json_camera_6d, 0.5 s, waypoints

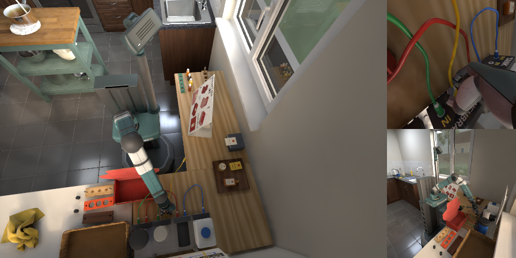R -180 545 1107, -41 83 38, 81 14 57, 0, tips 19 38 103, 20 53 105, 6 45 63. Base. Camera 2037, 6 -44 -89
{"arm": {"position": [-0.180, 0.545, 1.107], "rotation": [-0.426, -0.537, 0.728, 0.808, 0.136, 0.573], "gripper": 0.000, "thumb": [0.019, 0.038, 0.103], "index": [0.020, 0.053, 0.105], "middle": [0.006, 0.045, 0.063]}, "base": [0.000, 0.000, 0.000]}

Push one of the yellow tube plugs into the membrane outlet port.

{"arm": {"position": [-0.176, 0.558, 1.099], "rotation": [-0.418, -0.538, 0.732, 0.813, 0.139, 0.566], "gripper": 0.000, "thumb": [0.020, 0.050, 0.098], "index": [0.021, 0.042, 0.100], "middle": [0.006, 0.044, 0.063]}, "base": [0.000, 0.000, 0.000]}
